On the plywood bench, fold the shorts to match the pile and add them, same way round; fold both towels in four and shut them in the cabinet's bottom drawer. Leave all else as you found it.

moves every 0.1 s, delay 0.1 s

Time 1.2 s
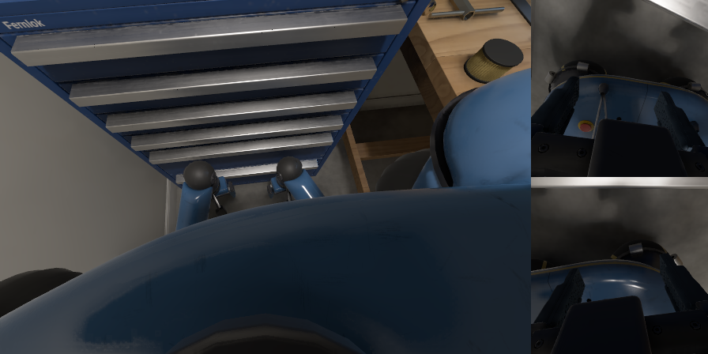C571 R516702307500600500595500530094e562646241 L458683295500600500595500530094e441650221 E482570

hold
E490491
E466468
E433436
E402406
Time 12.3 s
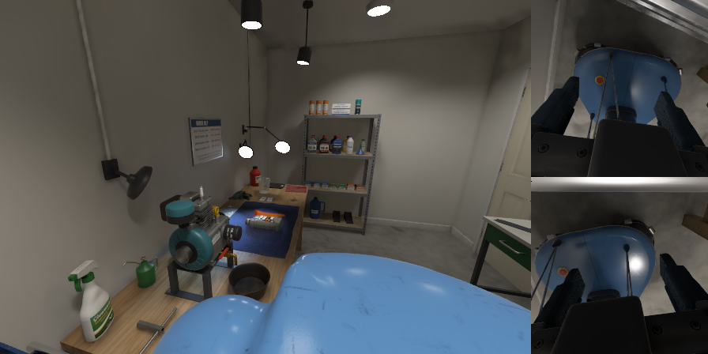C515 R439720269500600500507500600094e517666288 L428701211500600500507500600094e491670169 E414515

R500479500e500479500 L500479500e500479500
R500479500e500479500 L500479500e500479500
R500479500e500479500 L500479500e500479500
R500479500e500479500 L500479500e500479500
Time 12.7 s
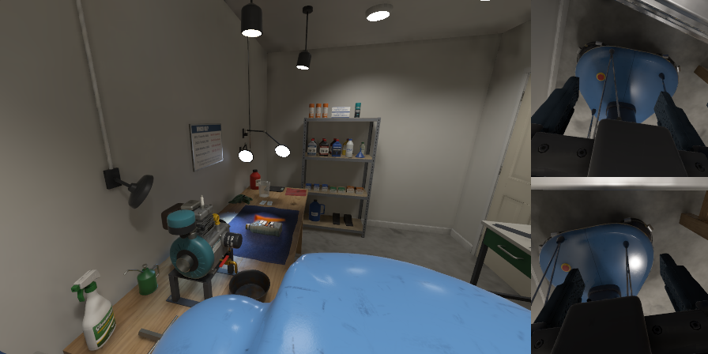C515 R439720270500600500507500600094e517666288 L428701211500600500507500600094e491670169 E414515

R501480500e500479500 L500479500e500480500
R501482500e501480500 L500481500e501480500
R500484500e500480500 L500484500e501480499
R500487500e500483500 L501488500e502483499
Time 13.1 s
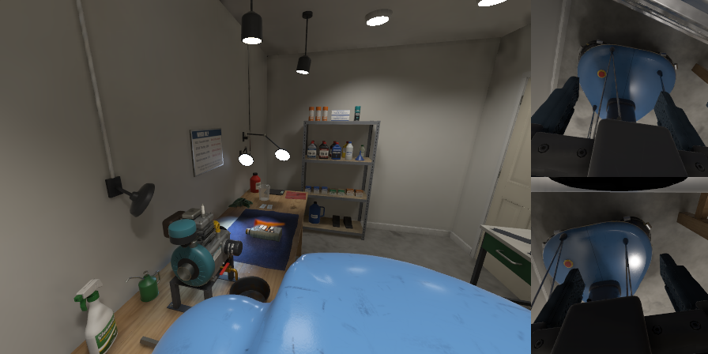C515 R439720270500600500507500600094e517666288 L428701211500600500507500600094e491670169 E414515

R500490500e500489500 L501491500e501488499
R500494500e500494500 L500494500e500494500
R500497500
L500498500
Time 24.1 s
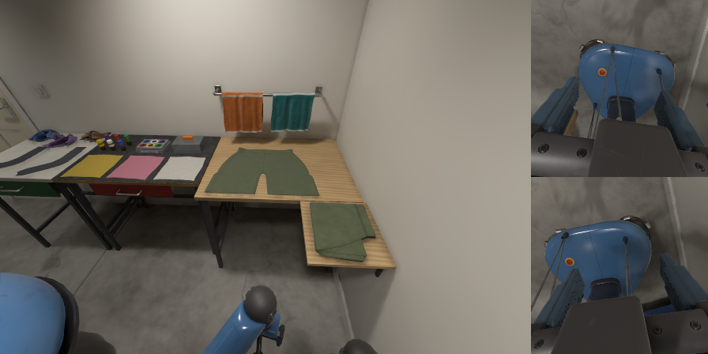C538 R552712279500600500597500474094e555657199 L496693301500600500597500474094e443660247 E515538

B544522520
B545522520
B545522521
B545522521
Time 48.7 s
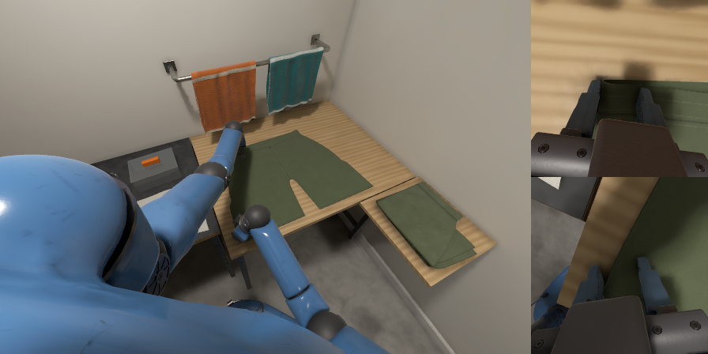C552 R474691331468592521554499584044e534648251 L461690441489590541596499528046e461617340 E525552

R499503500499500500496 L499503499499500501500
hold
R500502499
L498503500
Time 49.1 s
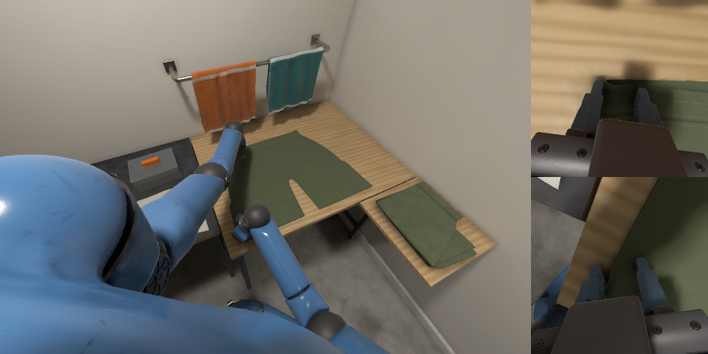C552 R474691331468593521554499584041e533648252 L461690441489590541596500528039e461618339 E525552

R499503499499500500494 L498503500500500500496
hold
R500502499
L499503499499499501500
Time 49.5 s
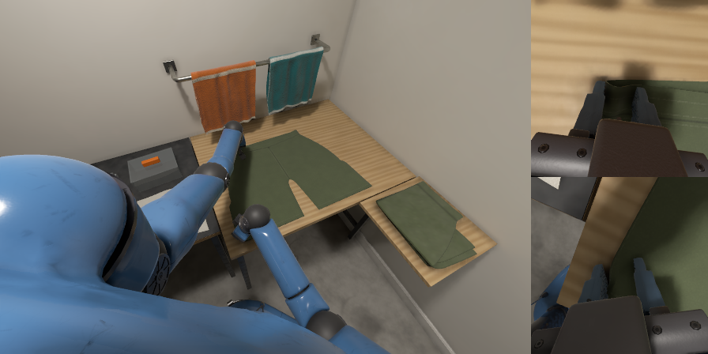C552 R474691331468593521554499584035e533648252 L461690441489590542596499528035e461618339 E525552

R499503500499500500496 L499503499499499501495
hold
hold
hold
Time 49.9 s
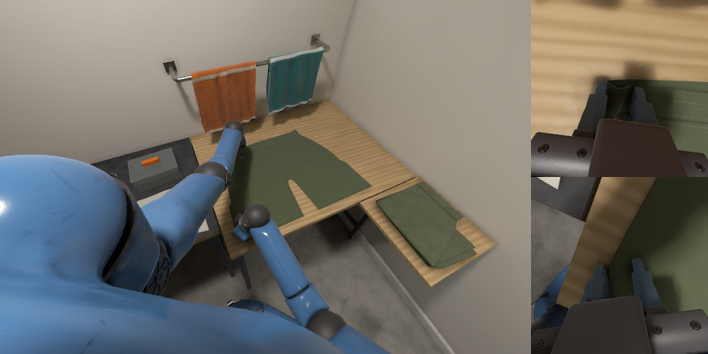C552 R474691331469593521554499584031e533648252 L461690441488590541596500528031e461617340 E525552

R500502499499500500495 L498503499500500500495
hold
L498503500499500501500
hold
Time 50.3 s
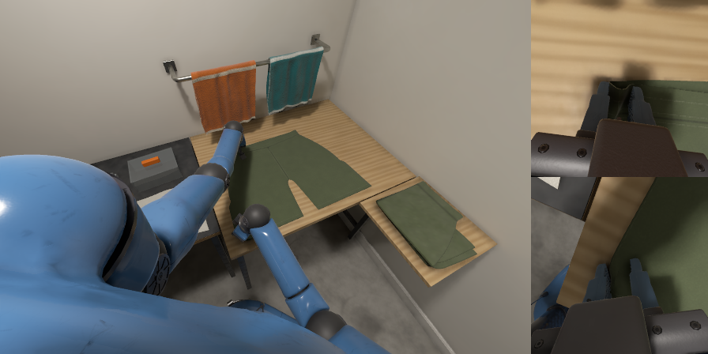C552 R474691331469593521554499584027e533648252 L461690441489590541596499528026e461618339 E525552

hold
hold
R499503499499500500495 L499503499500500500495
hold
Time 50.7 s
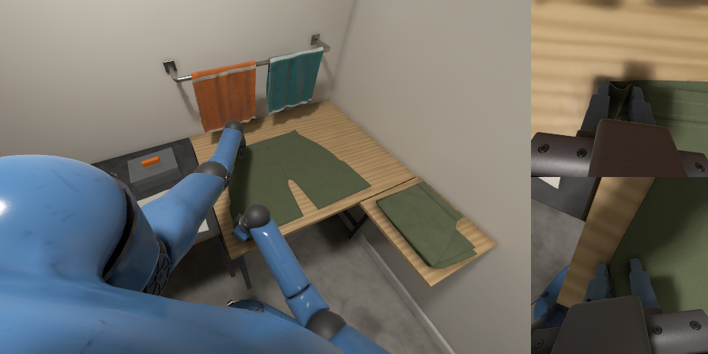C552 R474691331469593521554500584027e533648252 L461690441488591541596500528026e461617340 E525552

hold
hold
L498503500
hold
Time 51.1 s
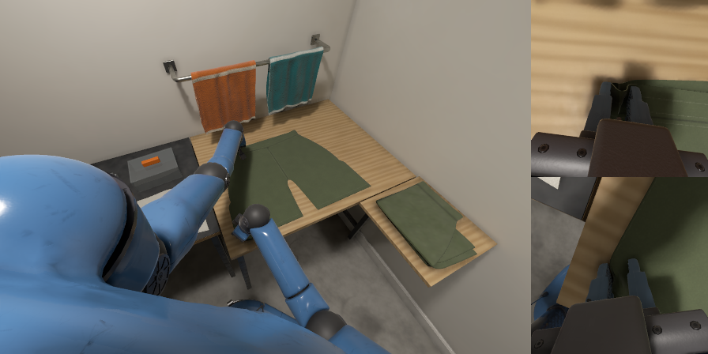C552 R474691331469593521554499584023e533648252 L461690441489590541596499528022e461618339 E525552

R499503499499500500495 L498503500500500501496
hold
L499503499
hold
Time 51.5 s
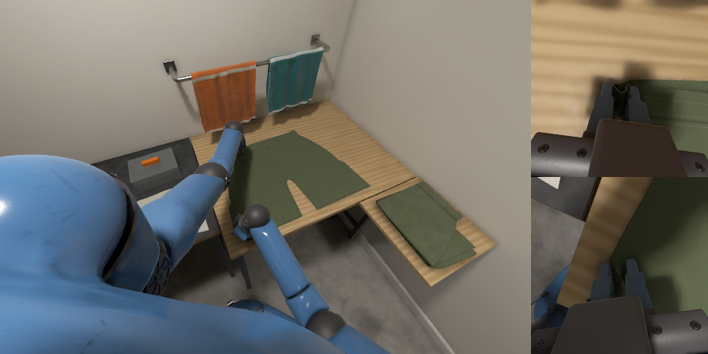C552 R474691331469593521554499584018e533648252 L461690441488590541596500528018e461618339 E525552

R500502499499500500494 L499503500499500500494
hold
hold
hold
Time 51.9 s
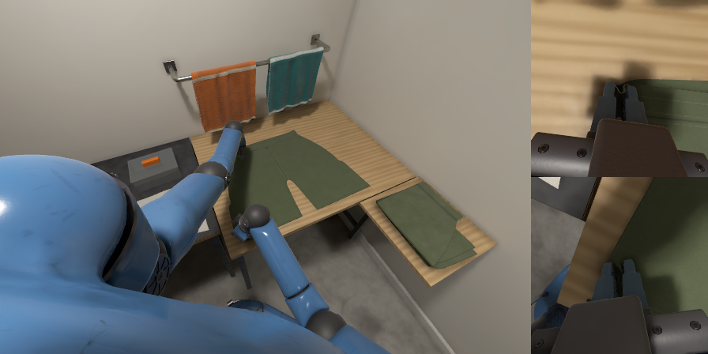C552 R474691331469593521554500584013e533648252 L461690441489591541596499528013e461617340 E525552

R499503499500500500494 L498503499500500501493
R499503499500500500494 L498503499500500501493
hold
R500503500 L499503500
hold
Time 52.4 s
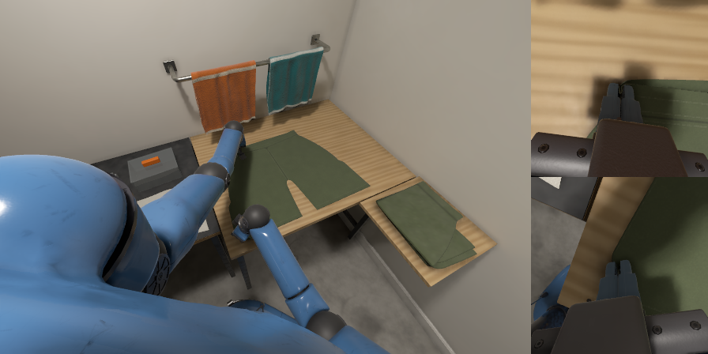C552 R474691331469593521554499584005e533648251 L461690441488590541596500528005e461618339 E525552

L499503500500500500490
hold
R500503500499500500500
hold
hold
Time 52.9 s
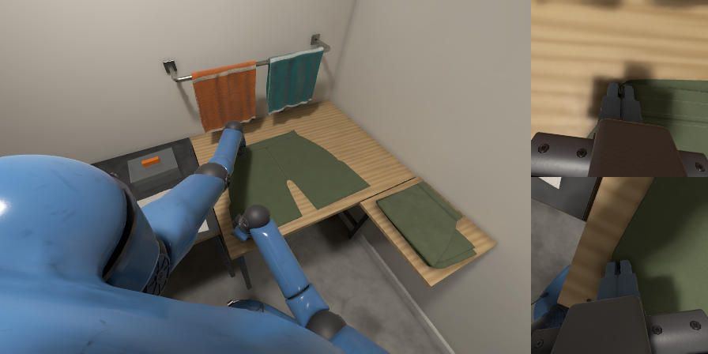C552 R474691331468593521554500584005e533648252 L461690441488590541596500528004e461618339 E525552

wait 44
R501498500500501500500 L499501500
R503493501 L499498500
R505486502500502501495 L500494500501500499500
R507480502501502502500 L501490500
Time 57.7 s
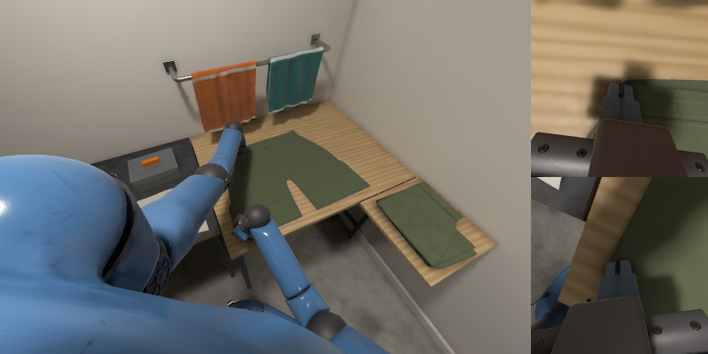C552 R475689331469593521555500584004e534648251 L461690440488590541596500528004e461619338 E525552

R508476502501503502500 L502487501502500499500
R510474502501503501500 L503486501502500498500
R511474504501503501500 L503487501502500498500
R512476505501503501500 L502488500502500499500
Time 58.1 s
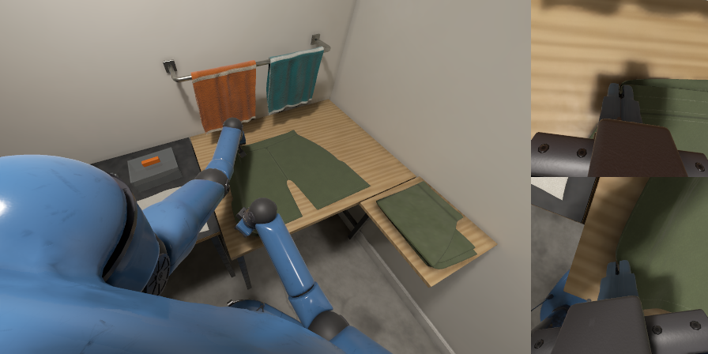C552 R478679332467591524558500581003e535648251 L462685440490590543596497528004e461622336 E525552

R512477505500504502500 L502489501
R512477505500505502500 L503489501501499500500
R513477505501505502500 L503488502
R514477505501505502500 L503489501501500501500
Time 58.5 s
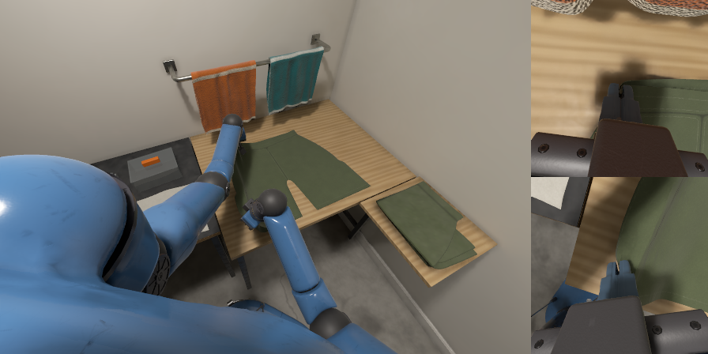C552 R484669334466590527563501578003e536648253 L463680441491589545596496528004e461623335 E525552

R515477506500505502500 L503489501
R516478506500505502500 L504490501501500501500
R517479507500506503500 L504489502501500501500
R517479507500506503500 L504490502501500501500
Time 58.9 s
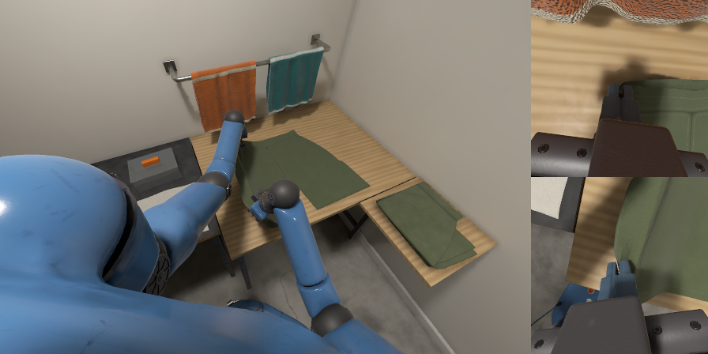C552 R491659337465589530569502573003e538647256 L464675441490588546596497528004e462623335 E525552

R518479507500505502500 L505490502501500501500
R519480508500505502500 L505490502501500501500
R519481508501505502500 L505491502501500501500
R519481508501505502500 L506492502501500501500
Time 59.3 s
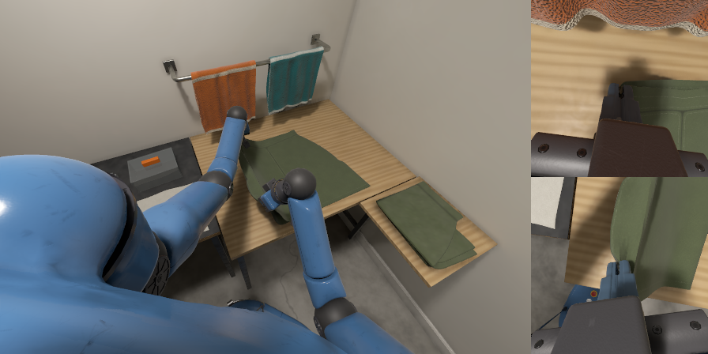C552 R499649341464587533574505567003e540645260 L466671442488588547596498528004e464622335 E525552

R520481509500506502500 L506492503501500501500
R521482509500506502500 L506492503
R521484508500505502500 L505493502500500501500
R518486508500504502500 L505493502
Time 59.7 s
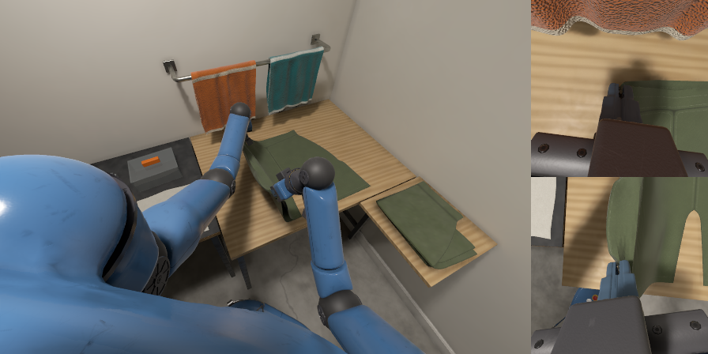C552 R508641345464586537580507560003e542643264 L469667443487587548596499528004e465621336 E525552

R514489506500503501500 L504495502501500501500
R509493503500502501500 L503497501
R504496501
R502498500500501500500
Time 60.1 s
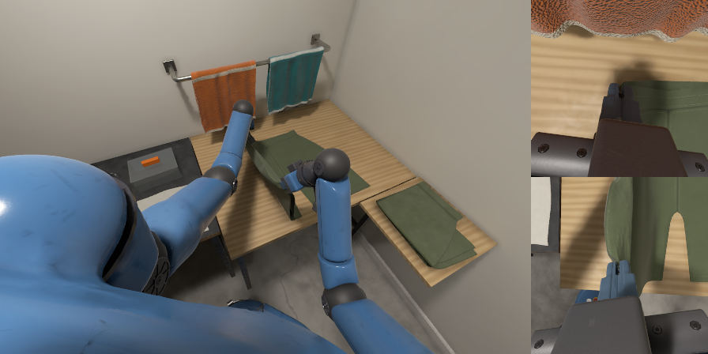C552 R514636347464585539582509556003e545642267 L471665444486587548596500528004e467620337 E525552

hold
hold
hold
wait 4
B502498500
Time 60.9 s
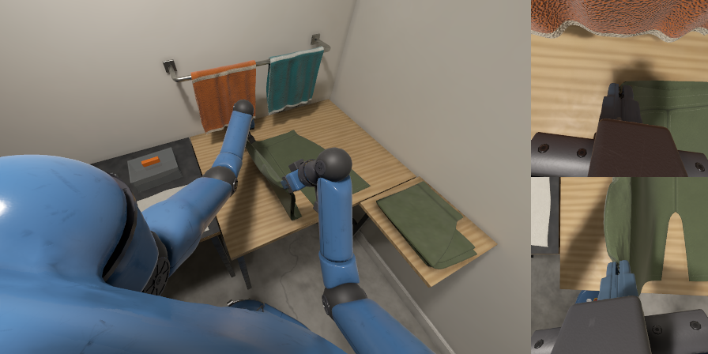C552 R515636348464585540582509556003e545642267 L471665444486587548596500528004e467620337 E525552

B507494500
B513489500
B517485500
B521482500
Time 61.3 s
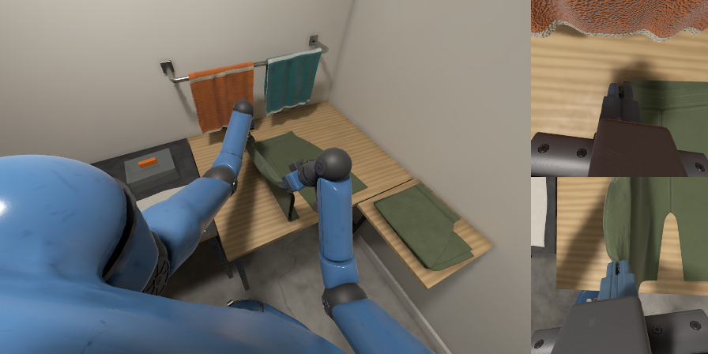C552 R515636348464585540583508556003e545642267 L471665444486587548596499528004e467620337 E525552

R502500500 B525478500
B528476500
B530474500
B531474500
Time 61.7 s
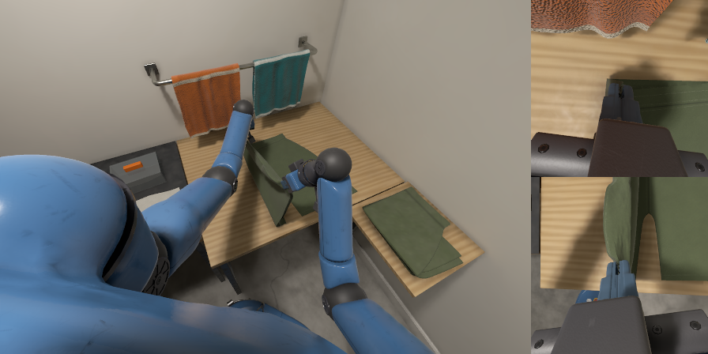C552 R515636348464585540582509556003e543642267 L471665444486587548596500528004e465620336 E525552

B531473500
B530474500
B529475500
B527477500
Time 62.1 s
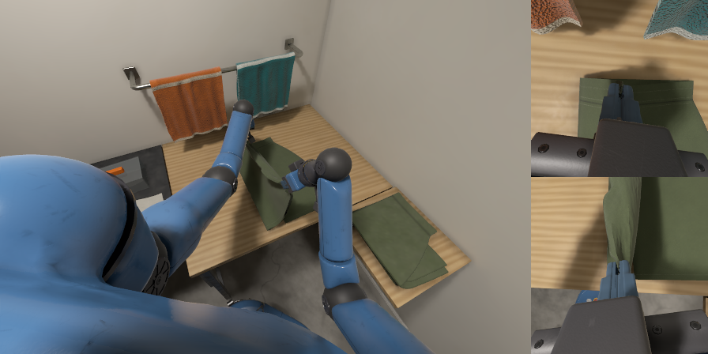C552 R514636348464585539582509556003e543642266 L471665444486587548596500528004e464620336 E525552

B524479500
B519483500
B515487500
B511491500
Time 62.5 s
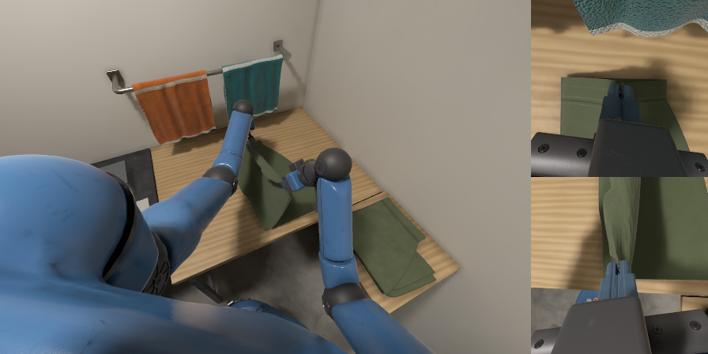C553 R514636348464585539582509556003e543642267 L471665444486587548596500528004e465620336 E525552

B506495500
hold
hold
hold
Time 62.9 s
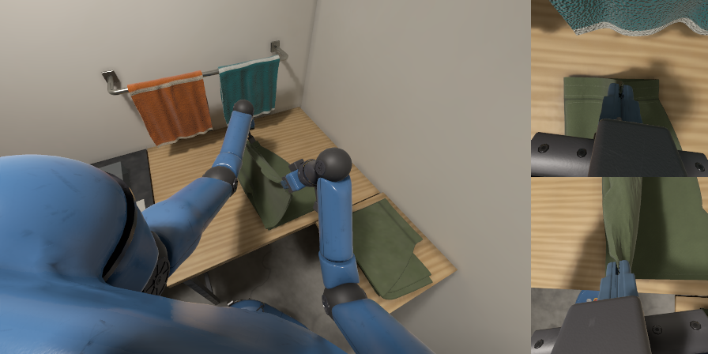C552 R514636348464585539582509556003e545642267 L471665444486587548596500528004e466620337 E525552

hold
hold
R501500500500500500500
hold
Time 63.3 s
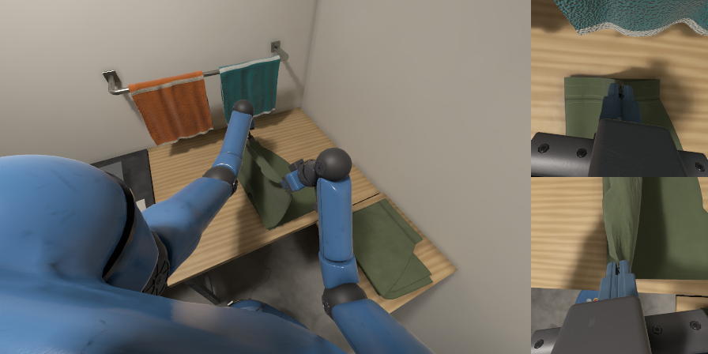C552 R514636348464585540582509556003e545642267 L471665444486587548596500528004e467620337 E525552

hold
hold
hold
hold
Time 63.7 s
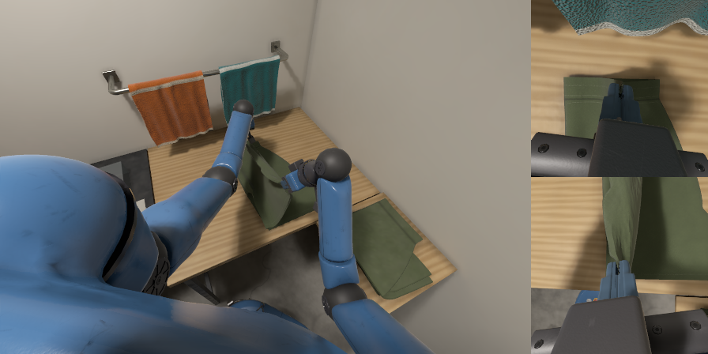C552 R514636348464585540582509556003e545642267 L471665444486587548596500528004e467620337 E525552

hold
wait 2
R503501501499501501500 L500500500
R507503503498503502500 L501501500500500501500
R512506506496504503500 L502503501500499502500
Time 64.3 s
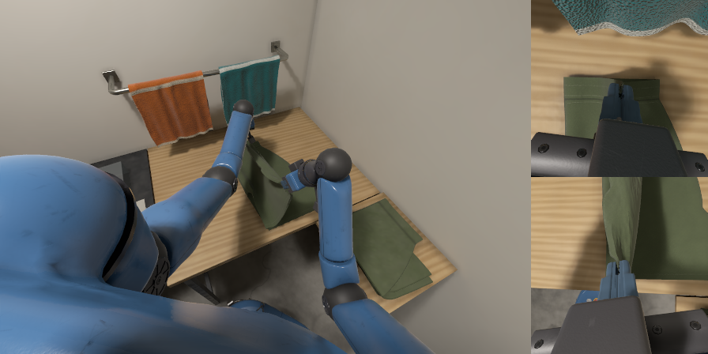C552 R515637348464584539583510555003e545642267 L471665444486587548596500528004e467620337 E525552

R516509508495505503500 L503504501500499503500
R519511510494507504500 L503505502500500503500
R520513510494507505500 L503504502500500503500
R519514509494507505500 L503504501500499503500
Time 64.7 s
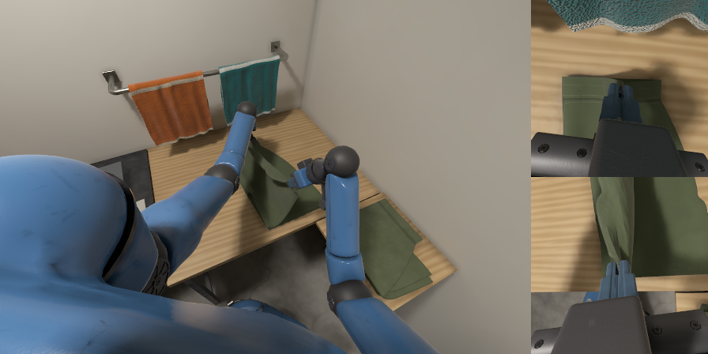C552 R521640352462585536586518548003e549641269 L472667444482586548596504529004e468618338 E525552

R519514508494507505500 L503505501500499503500
R518515508494506505500 L503505501500499503500
R518516508494506505500 L503504501500499503500
R517518507494505505500 L502505501499500503500
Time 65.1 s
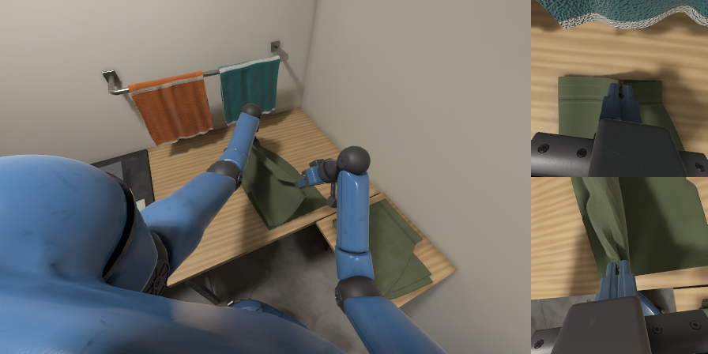C552 R530647356459585532588529537003e553641270 L473670445478585547595508530004e471615339 E525552

R516519507495505505500 L502505502499500502500
R514518506495505504500 L502504502500499502500
R512516505495504503500 L502503501500499502500
R509512503497503503500 L501502500499500502500
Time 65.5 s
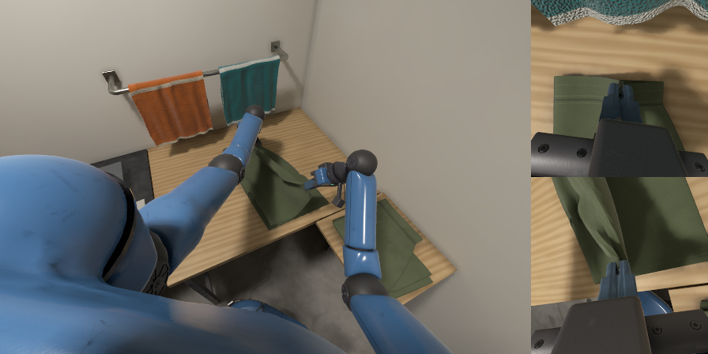C552 R537656359455585528588538527003e557640270 L474672446474585546594512531004e472611341 E525552

R506508501498503502500 L500501500
R503504500
L500499500
hold
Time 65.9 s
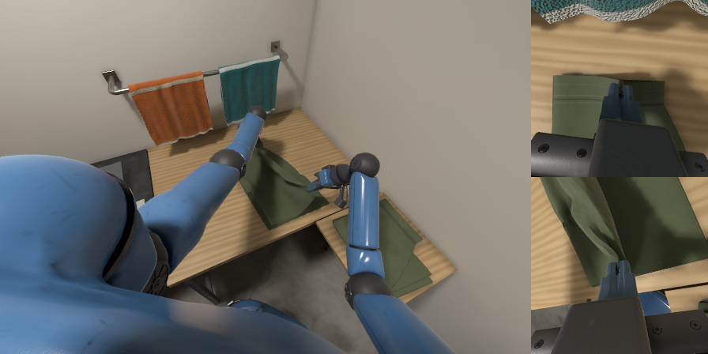C552 R540660360453584527588542522003e559640270 L475673446473585545594514531004e473609343 E525552

hold
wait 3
R500499498 L499499499 B501500500
R499499497 L499500498 B503499501
R499500496 L499500497 B504499502
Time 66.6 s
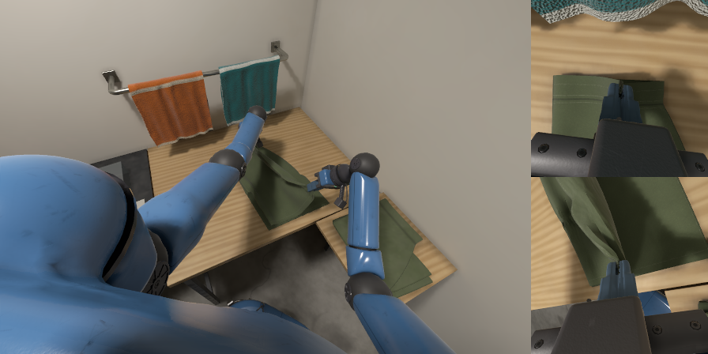C552 R540660360453584527588542522003e559640270 L475673446473585545594514531004e473609343 E525552

R499500496 L500500497 B505499502
R499500495 L500500496 B506499502
R498499493 L499500495 B507498502
R497499492500501500500 L499500494500501500500 B508498503
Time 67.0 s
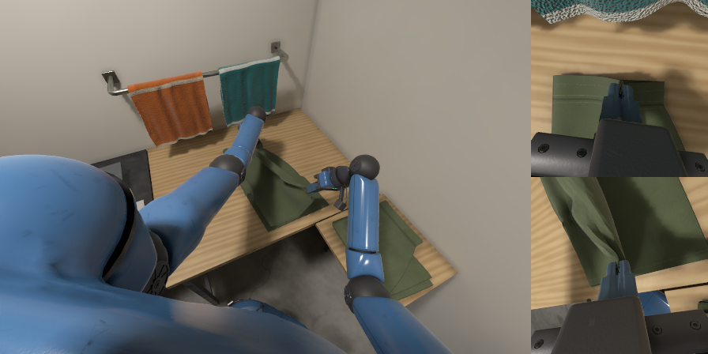C552 R539660358453584527588542522003e558641269 L475673444473585545594514531004e473613341 E525552

R497500491 L499500493 B509498504
R497500491 L499499493 B510497504
R497500490499501500500 L499500492501501501500 B511497504
R497500489 L499500491 B511497504
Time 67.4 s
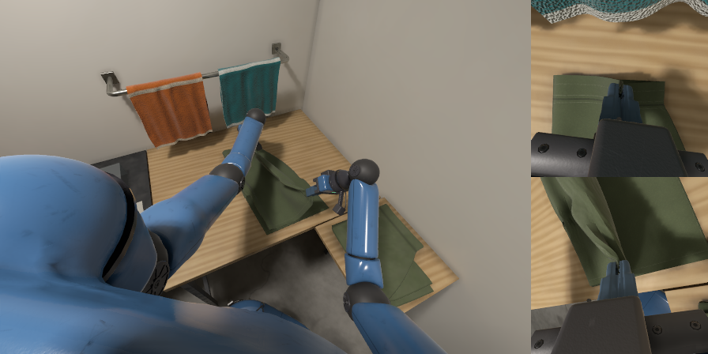C552 R538660354454584528588542521003e558643266 L474673441474585545594513530004e472618337 E525552

R496500489 L499500491500501500500 B512497505
R496499488500501500500 L499499491 B513497505
R496499487 L498500490500501500500 B514497505
R495500487500501501500 L499500490 B514496505
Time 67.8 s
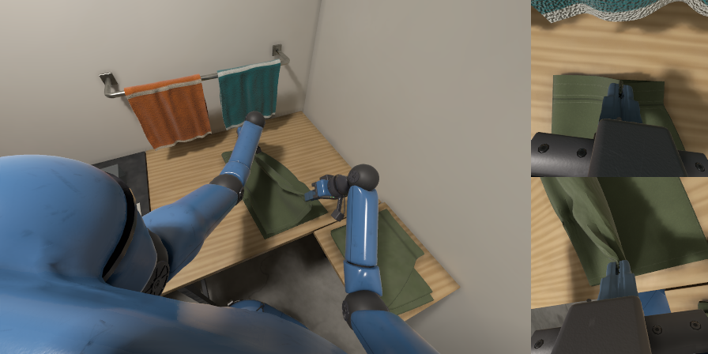C552 R536660349454584528589542520003e557645262 L474673437474585546595513528004e471624332 E525552

R495500486 L498500489500501501500 B515496506
R496499486499501500500 L499499488 B515496506
R495500486499502500500 L499499488500501500500 B516496506
R494500485 L498500489500502500500 B516496506
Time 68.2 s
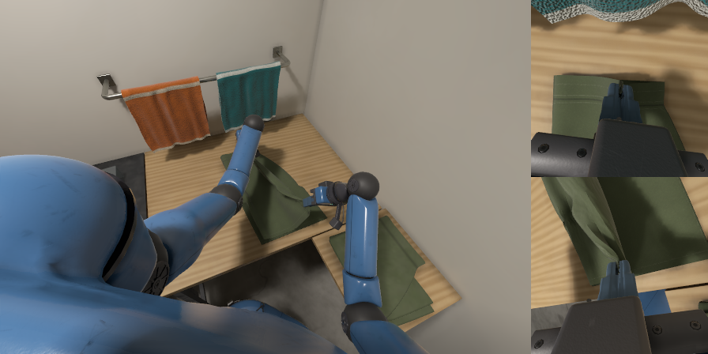C552 R534660343454584529589542518003e556648256 L473673432474585547595514527004e470630327 E525552

R494500485500501500500 L497500489 B516497506
R495500486500501500500 L498500488500501500500 B516497506
R495499486500501500500 L498500488500501500500 B516496506
R494499485500501500500 L498500489500501500500 B516496506
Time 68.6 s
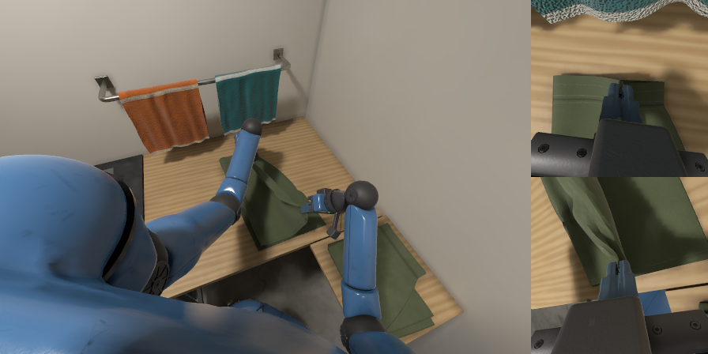C552 R531660337455584530589542517003e554650250 L473673427476585547596514525004e469634322 E525552

R494500485500501500500 L498500489500501500500 B515496506
R494500486499501500500 L497500488500501500500 B515496506
R494499487499501500500 L497499489500501500500 B515496506
R495499486500501500500 L498499490500501501500 B515496506
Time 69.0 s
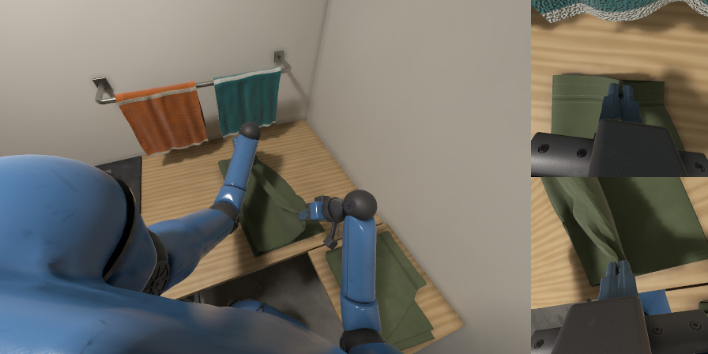C552 R529660331455584531589542515003e553652245 L472673422477585547596513523004e467638317 E525552

R495500487500501500500 L498500490500501501500 B515496506
R495500488500501500500 L498500490500501500500 B514497505
R495500489500501500500 L498500491500501500500 B513497505
R495500489499501500500 L498500491500501500500 B512497505
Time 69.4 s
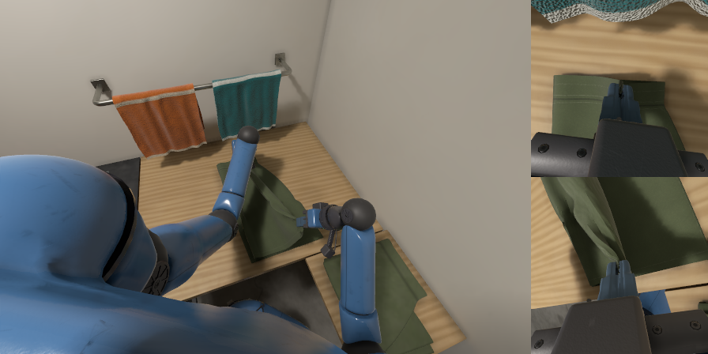C552 R526660325456584532590542514003e553654239 L471673417477585548597514522004e466641313 E525552

R495499489 L498499491 B511497504
R496499490500501500500 L498499492500501500500 B510498504
R497500491 L498500493 B510498504
R496500492 L498500494 B509498503
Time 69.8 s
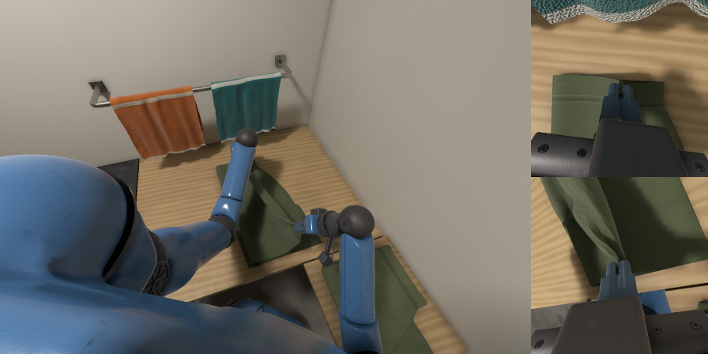C552 R524660321456584532590542512003e552654235 L470673413478585548597514520004e466643310 E525552

R497499493500501500500 L498500495500501500500 B508498503
R498500494 L499500495 B507498503
R497500494 L499499496 B506498502
R498499495 L499499497 B504499501
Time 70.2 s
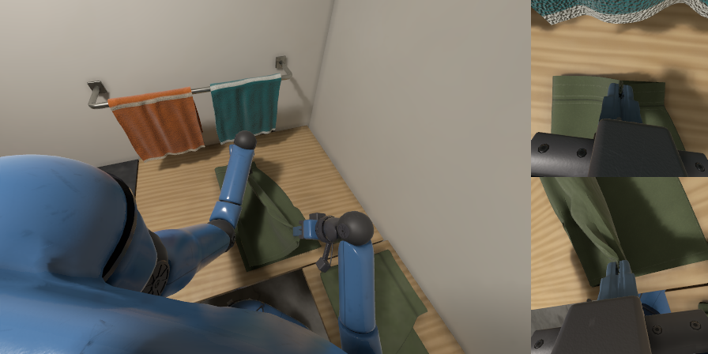C552 R523660318457584533590542511003e552655232 L469673411479585548597513519004e465645308 E525552

R499499497 L499499497 B503499501
R499499498
R499500498 B501500501
hold
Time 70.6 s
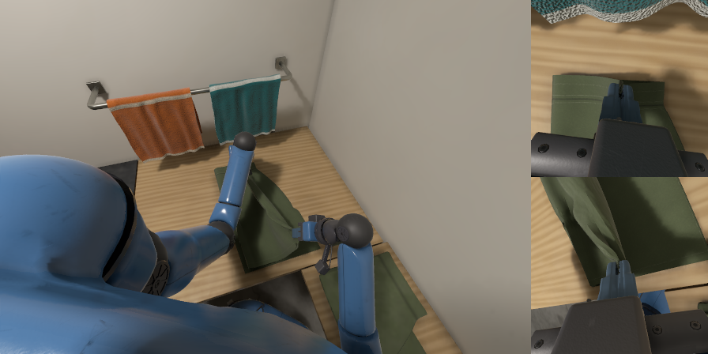C552 R522660316457584533590542511003e552655231 L469673410479585548597513519004e465645307 E525552

hold
hold
hold
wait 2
R502502500499500501500 L501500500499500501500
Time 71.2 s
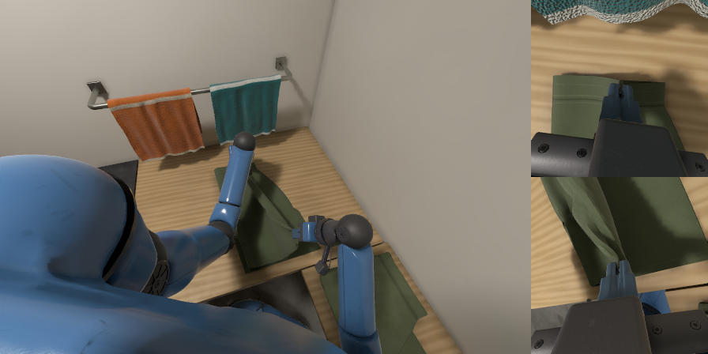C552 R522660316457584533590542511003e552655231 L469673410479585548597513519004e465645307 E525552

R504504501499501502500 L502501500499499503500
R507507502499501503500 L503503501498499505500
R510510502498501504500 L504504502497498507500
R511513503498502505500 L505505502496498508500
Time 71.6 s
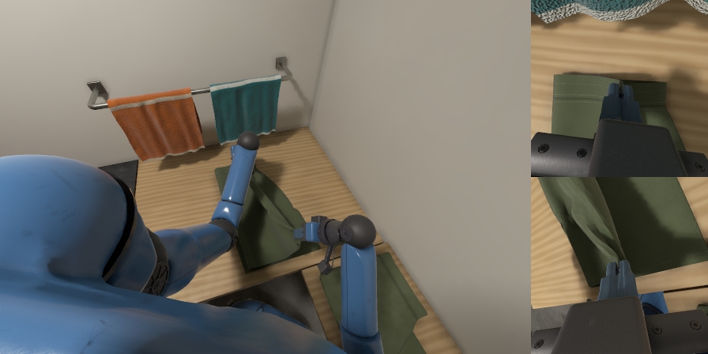C552 R525662317454583532589546510003e553655230 L470674410474585545596519520004e466644308 E525552

R511514504498503505500 L506506502496498508500
R511515503498502505500 L506506502496498509500
R511515502498502506500 L505506502496498509500
R511516502497502506500 L506507502496498508500
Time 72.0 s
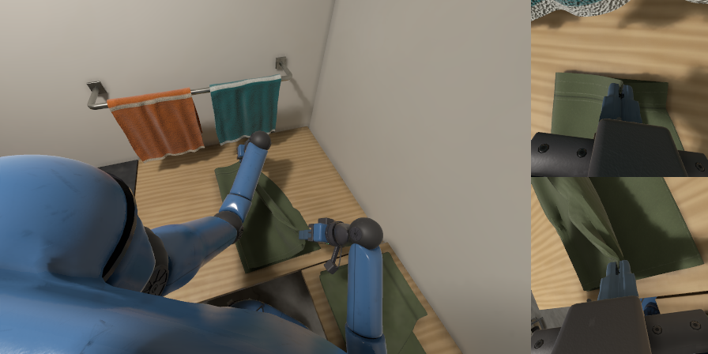C552 R529669318448580531585553506003e554656228 L473677411461584539592533521004e471641313 E525552

R510516503497502505500 L506507502496498508500
R509516503498502505500 L505507502495497509500
R509516502498503506500 L505508503495496509500
R508516501498503506500 L506509503495497508500
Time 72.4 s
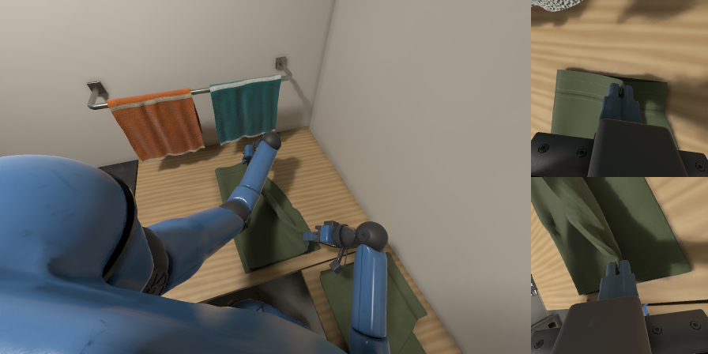C552 R534677320442576530580560501003e554656227 L475680412449580531586546522004e476636318 E525552

R508516502498503506500 L506509502495497508500
R507515502498502505500 L505509503496496507500
R506514502498502505500 L504508502496497506500
R504511501498502504500 L503506501497498505500
